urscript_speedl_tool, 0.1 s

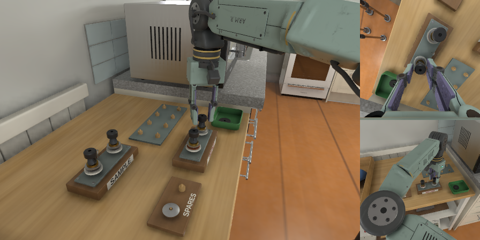R 63 280 546, 0 100 0, -99 0 -13, 32. Camera 369, 0 48 88, 100 -1 0

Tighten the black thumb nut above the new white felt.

speedl(in_tool([0.000, 0.000, 0.000, 0.00, 0.00, 0.15]), a=5)
rq_move(188)
